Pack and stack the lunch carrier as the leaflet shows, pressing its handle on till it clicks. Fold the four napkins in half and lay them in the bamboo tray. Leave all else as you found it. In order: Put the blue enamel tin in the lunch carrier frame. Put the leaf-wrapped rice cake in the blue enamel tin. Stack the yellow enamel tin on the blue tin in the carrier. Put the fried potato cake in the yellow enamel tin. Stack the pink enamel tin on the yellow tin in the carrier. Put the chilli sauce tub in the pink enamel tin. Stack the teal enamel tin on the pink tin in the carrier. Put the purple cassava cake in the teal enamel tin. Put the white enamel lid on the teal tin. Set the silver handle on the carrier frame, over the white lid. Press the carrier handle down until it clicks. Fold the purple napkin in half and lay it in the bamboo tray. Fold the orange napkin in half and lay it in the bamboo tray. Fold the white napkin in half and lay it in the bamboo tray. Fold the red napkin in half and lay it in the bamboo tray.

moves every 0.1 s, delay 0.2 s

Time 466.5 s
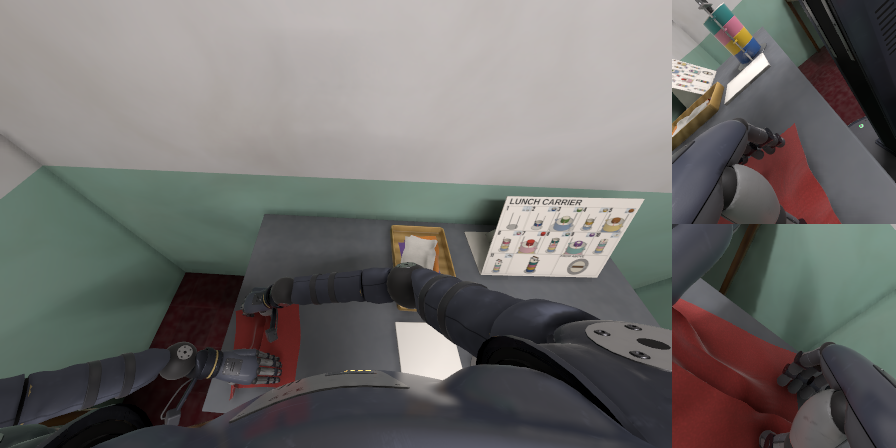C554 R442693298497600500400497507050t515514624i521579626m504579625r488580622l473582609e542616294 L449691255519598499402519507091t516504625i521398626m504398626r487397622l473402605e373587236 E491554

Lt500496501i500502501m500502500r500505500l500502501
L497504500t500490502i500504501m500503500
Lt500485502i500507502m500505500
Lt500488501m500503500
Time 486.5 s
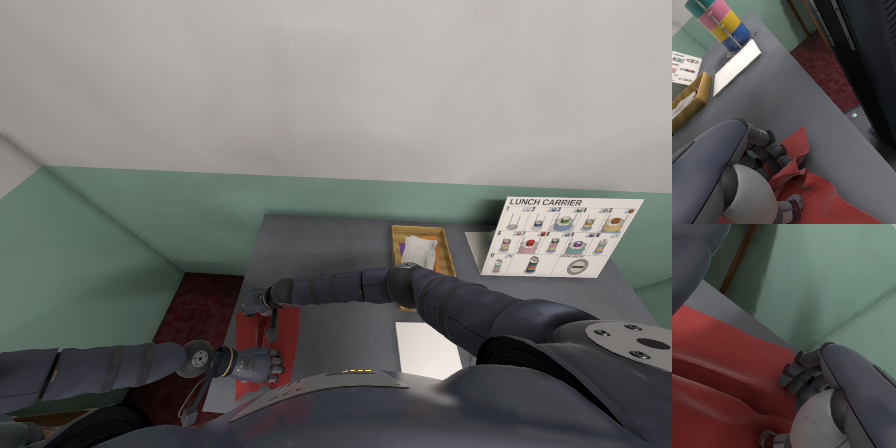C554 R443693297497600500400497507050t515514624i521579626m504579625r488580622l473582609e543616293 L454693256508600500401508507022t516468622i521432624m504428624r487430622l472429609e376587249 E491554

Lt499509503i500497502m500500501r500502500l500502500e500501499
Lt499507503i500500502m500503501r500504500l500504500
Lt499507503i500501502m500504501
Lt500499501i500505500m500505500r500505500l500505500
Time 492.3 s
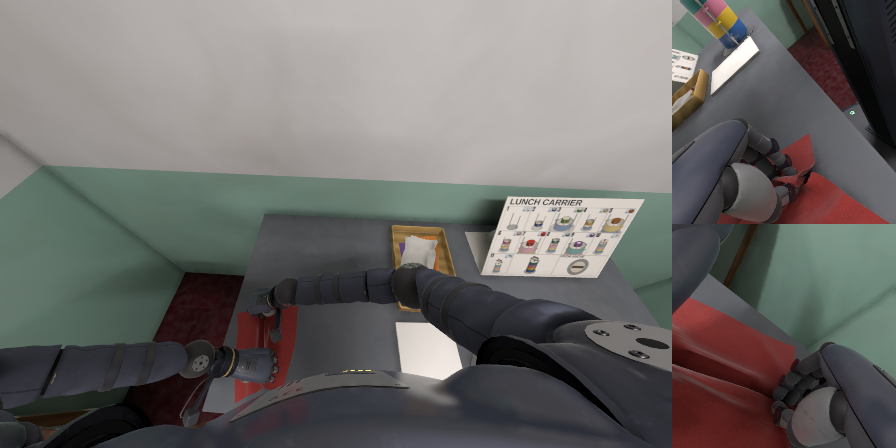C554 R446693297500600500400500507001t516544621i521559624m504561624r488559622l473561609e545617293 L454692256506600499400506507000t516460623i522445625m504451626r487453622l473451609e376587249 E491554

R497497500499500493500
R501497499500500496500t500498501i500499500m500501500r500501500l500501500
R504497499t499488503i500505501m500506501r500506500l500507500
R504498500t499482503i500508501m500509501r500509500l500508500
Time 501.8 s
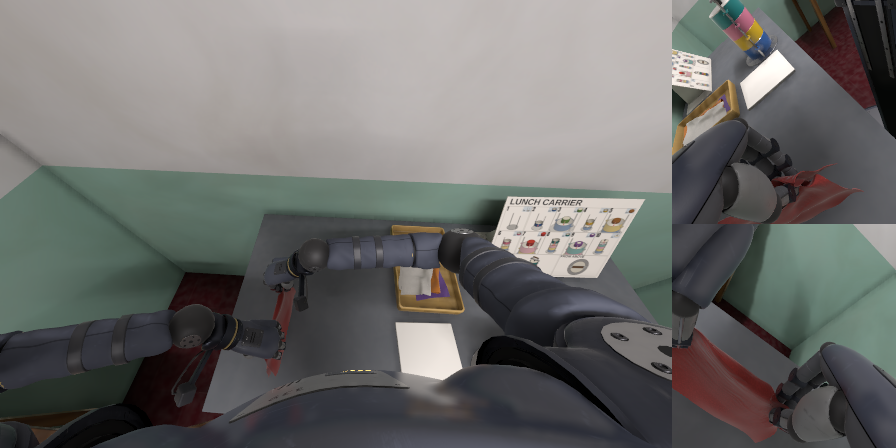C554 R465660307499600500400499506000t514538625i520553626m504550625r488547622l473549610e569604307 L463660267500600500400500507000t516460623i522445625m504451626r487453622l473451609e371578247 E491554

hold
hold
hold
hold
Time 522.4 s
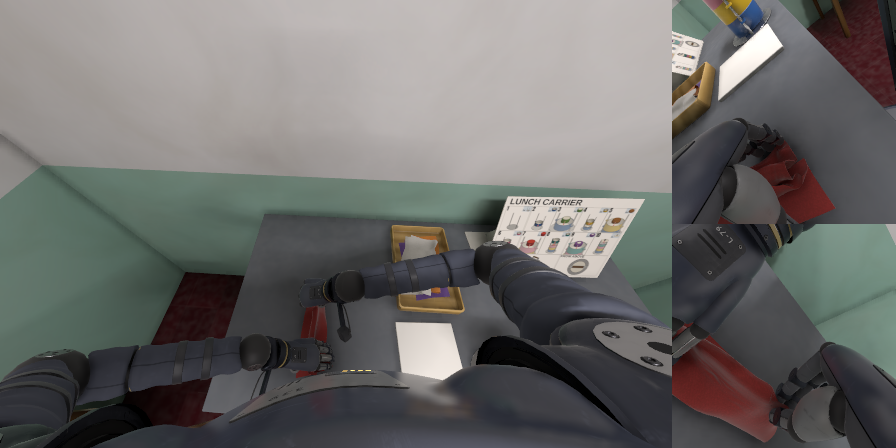C554 R488677302504598520400505498000t514538625i520553626m504550626r488547622l473549610e586606300 L484693262502600500400502498096t515511623i521395624m504394625r487394622l472398603e391607250 E491554

Lm500507501
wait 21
L499500500t500499501i500501501m500508502r500501500l500499500
L500498500t500495501i500505501m500508500r500503500l500502501
L501495501t500491502i500506502m500501500r500508500l500505503
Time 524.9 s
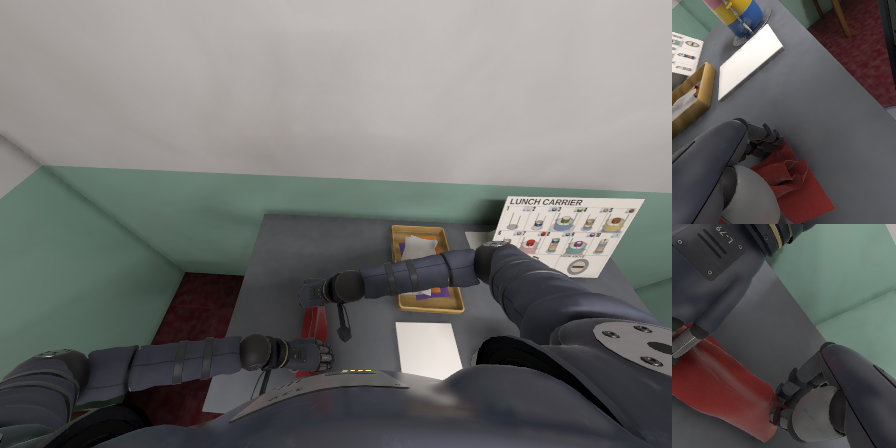C554 R488677302504598520400505498000t514538625i520553626m504550626r488547622l473549610e586606300 L484693262502600500400502498096t515512623i521395624m504394625r487394622l472398603e391607250 E491554

L502493501500500500500t500486503i500508502m500498500r500507500
L503495501t500482502i500510501m500501500r500506500l500504502
L503498501t499499499i500501499r500501500l500500501
L503499501t499504498i500499498m500509499r500504500l500502501
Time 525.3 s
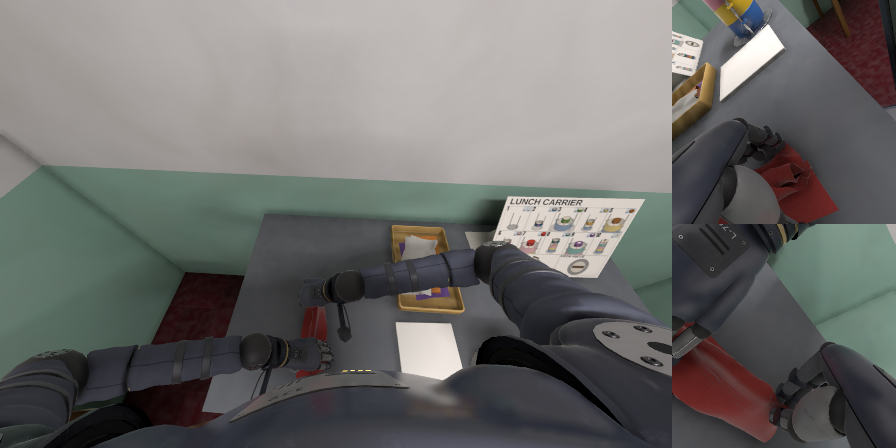C554 R488677302504598520400505498000t514538625i520553626m504550626r488547622l473549610e586606300 L485691262501600500400501498084t516500626i521403627m504398626r487402622l472402606e391607250 E491554

L502500501t500504499i500500499l500503501
L502500501t500498500i500504500r500504500l500504502
L502500501t500496500i500506500m500505500r500507500l500507502
L502500501t500497500i500505500m500505500r500504500l500507502
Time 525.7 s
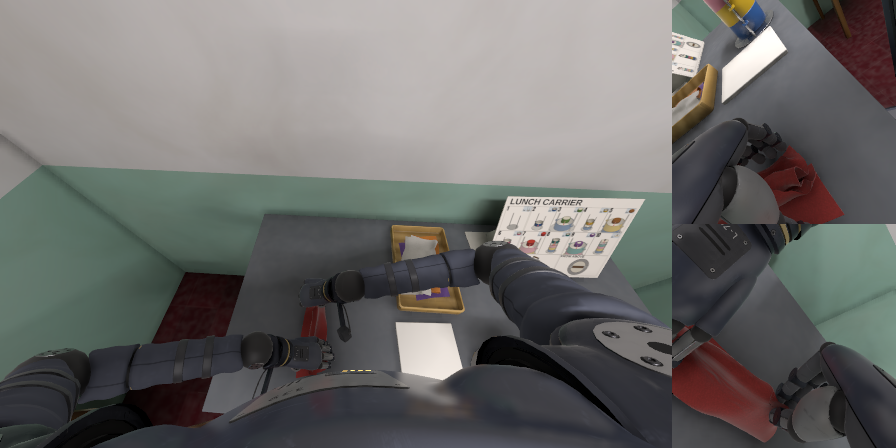C554 R488677302504598520400505498000t514538625i520553626m504550626r488547622l473549610e586606300 L486691263501600500400501498079t515500624i521405625m504406625r487405622l472404607e391608250 E491554

L502500500t500494500i500508500m500509500r500507500l500508501
L503501500t500491500m500505500l500506500
L503501501t500490500i500508500m500508500r500508500l500505500
L502501501500500501500t500492500m500505500r500505500l500505500
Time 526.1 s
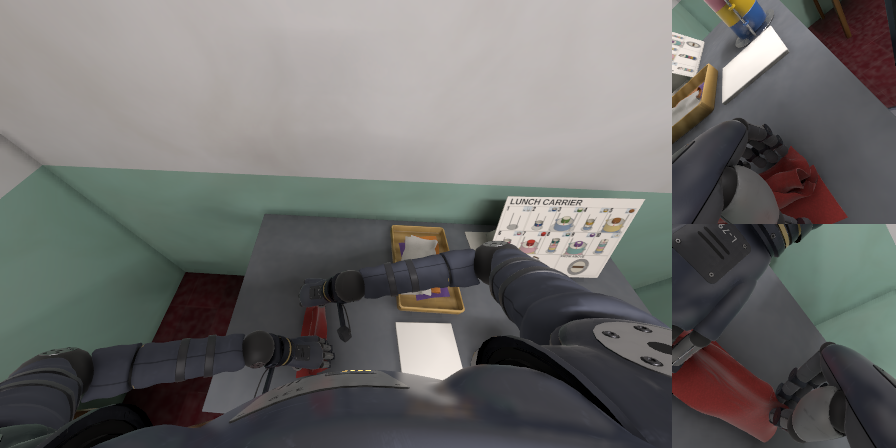C554 R488677302504598520400505498000t514538625i520553626m504550626r488547622l473549610e586606300 L486691263501600500400501498067t515495625i521413625m504413625r487411622l472413609e392608251 E491554

L501501501t500497500i500505500m500505500r500505500
L501503500500500500500t500497500i500504500m500504500r500504500
L500504500500500499500t500497499m500501500r500507500l500504500
L500504499t500499500m500502500r500502500l501500500
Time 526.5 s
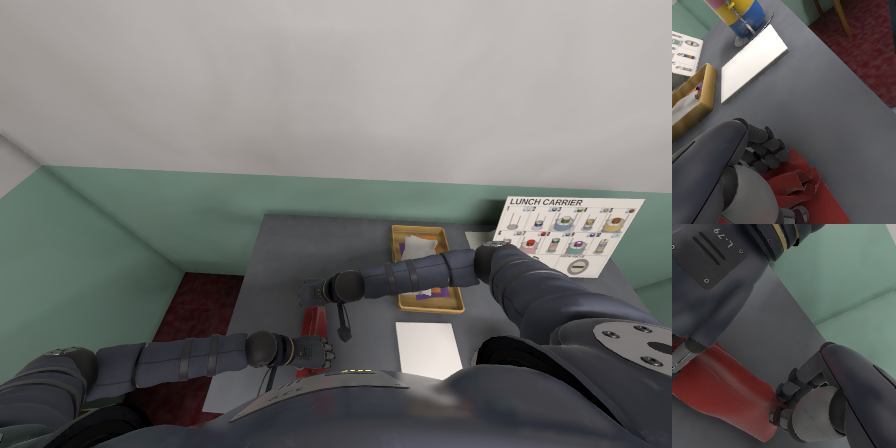C554 R488677302504598520400505498000t514538625i520553626m504550626r488547622l473549610e586606300 L487691264501600500400501498049t515485625i521420625m504420625r487419622l472420609e393609251 E491554

L500503500500500499500t500495499i500503500r500506500l500505500
L500503500500500499500t500501500i500501500m500501500r500499500l500498500
L499504500500500499500
Li500499500
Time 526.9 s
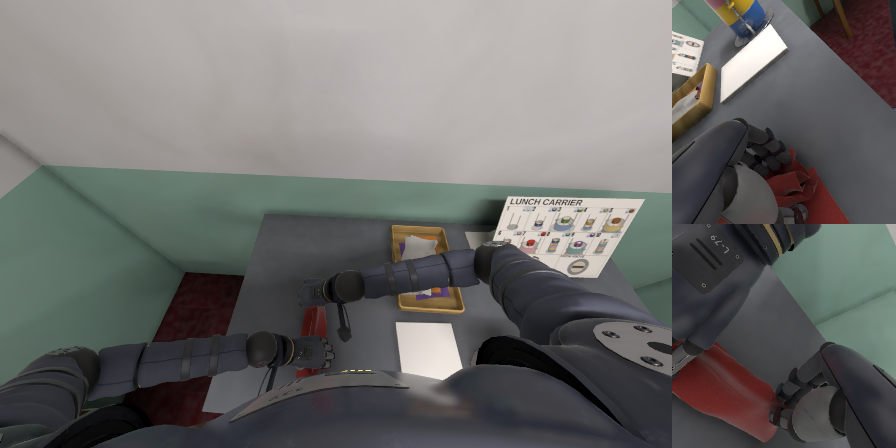C554 R488677302504598520400505498000t514538625i520553626m504550626r488547622l473549610e586606300 L488693264502600500400502498044t515483624i521424625m504423625r487426622l473424609e393609251 E491554

Lt500502500i500496500m500497500r500496499l500497500
L498504500i500497500
L497504500t500505500i500496500m500496500r500495500l500496500
L496504500t500506501i500497500m500496501
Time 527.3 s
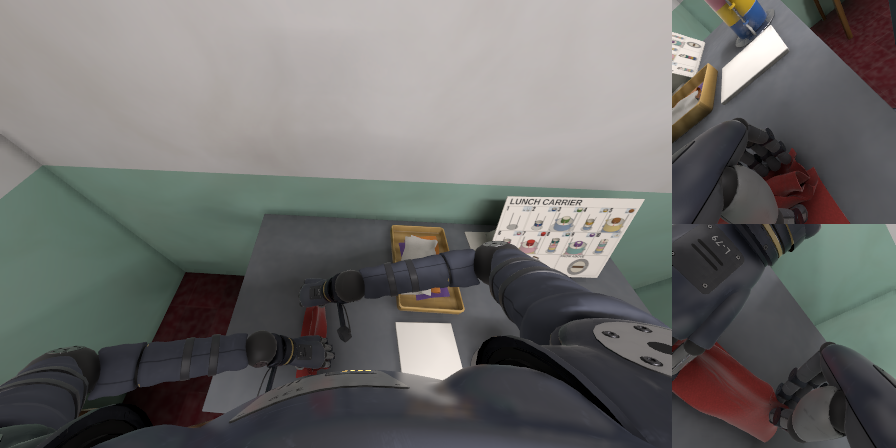C554 R488677302504598520400505498000t514538625i520553626m504550626r488547622l473549610e586606301 L488693264502600500400502498046t515484624i521423625m504423625r487423622l472420609e393609252 E491554

L495504500t500508501i500496500m500495501r500497500l500496500
L494504500t500512501i500496500m500494500r500497500l500497500
L493504500i500498500
L493504500t500518500i500496500m500496500r500496500l501500500
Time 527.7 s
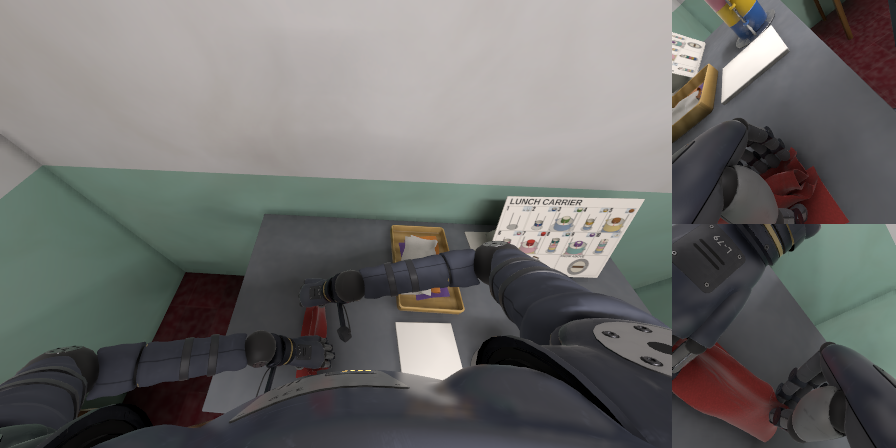C554 R488677302504598520400505498000t514538625i520553626m504550626r488547622l473549610e586606301 L487693264503600500400503498050t515483624i521418625m504417626r487417622l472415609e392608252 E491554

L493505499t500518500i500498500m500499500r500498500l500498500
L493505499t500522499i500495500m500497500r500495500l501497500
L492505499t500521498i500498500m500499500r500497500l500497500
L492505500t501524497i500495500m500496500r500495500l500496499
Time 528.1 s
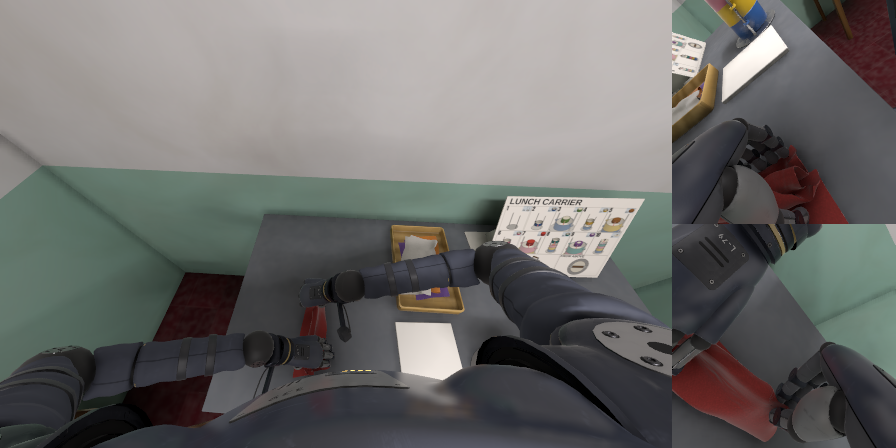C554 R488677302504598520400505498000t514538625i520553626m504550626r488547622l473549610e586606301 L486692264503600500400503498058t515487625i521414625m504413625r487414622l473413609e392608252 E491554

L493505500t501521496i500495500m500495500r500495500l500495498
L493504499t501518496i500494500m500495500r500495500l500494498
L494503499t501514497i500494500m500494500r500494500l500494498
L495503499t501506499i500495500m500495500
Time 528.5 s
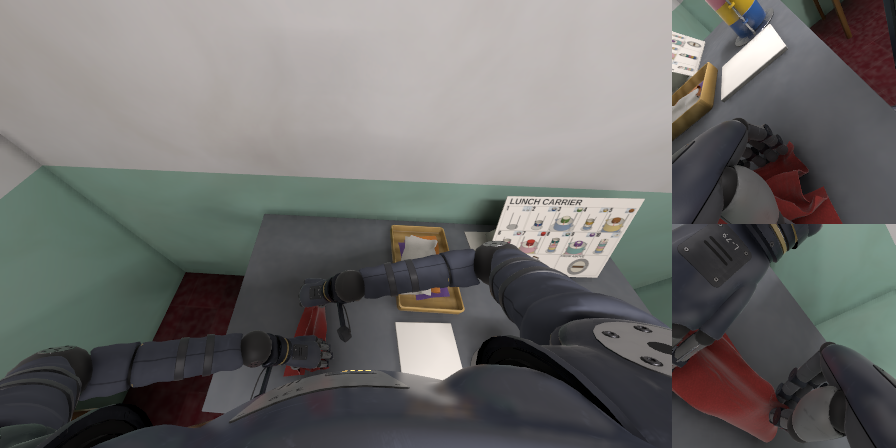C554 R488677302504598520400505498000t514538625i520553626m504550626r488547622l473549610e586606300 L484693264502600500400502498082t515506623i521409625m504409625r487408622l473408608e391607251 E491554

L496502500t500493502i500494499m500493500r500495500l500496498
L496502500t500488504i500495500
L497502500t499488504i500505501m500505501r500505500l500502501
Lt500484504i499511501m500509500r500510500l500506503
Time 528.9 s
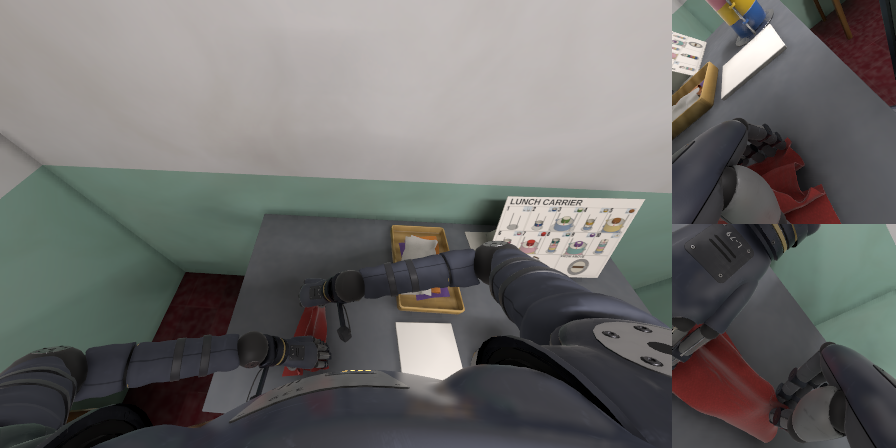C554 R488677302504598520400505498000t514538625i520553626m504550626r488547622l473549610e586606300 L483693264503600500400503498096t516517621i521402625m504402625r487402622l473404606e390606251 E491554

Lt500481505i499513501m500511501
Lt500480504i500510500m500508500
Lt500486503i500506500r500503500l500502501
Lt500491502i500502500l500502501
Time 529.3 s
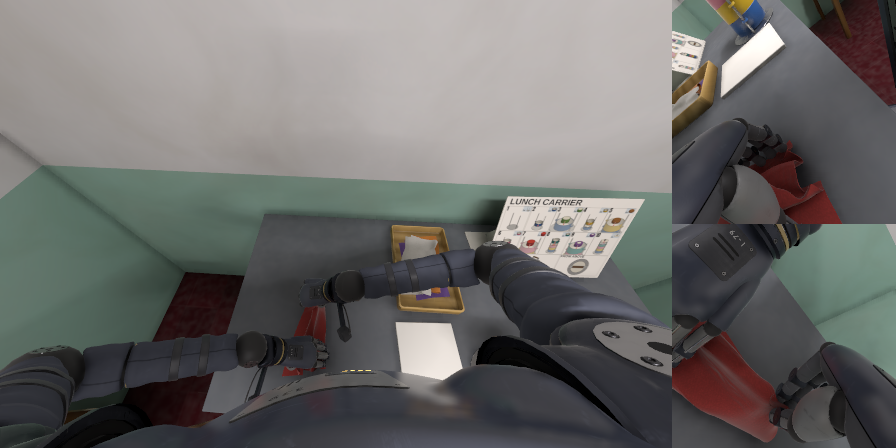C554 R488677302504598520400505498000t514538625i520553626m504550626r488547622l473549610e586606301 L482693264502600500400502498087t515509624i521407626m504407625r487409622l473408608e390606251 E491554

Lt500493501r500503500l500503501
Lt500495501
Lt500496501i500500499
Lr500501500
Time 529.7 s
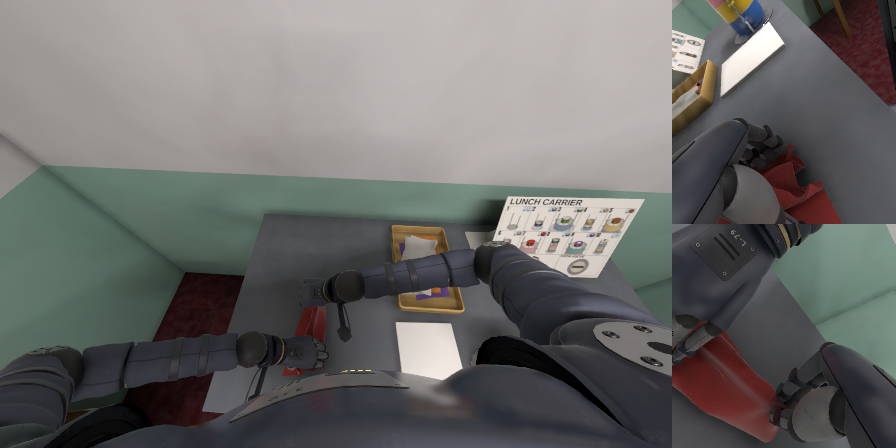C554 R488677302504598520400505498000t514538625i520553626m504550626r488547622l473549610e586606301 L482693264502600500400502498082t515507624i521411626m504410625r487413622l473411609e390606251 E491554

Lt500496501i500499500l500501500
Lr500501500
hold
L499500500500500500500i500497500m500497500r500497500l500496499
L498496500500500501500t500496500i500494500m500494500r500491500l499492497
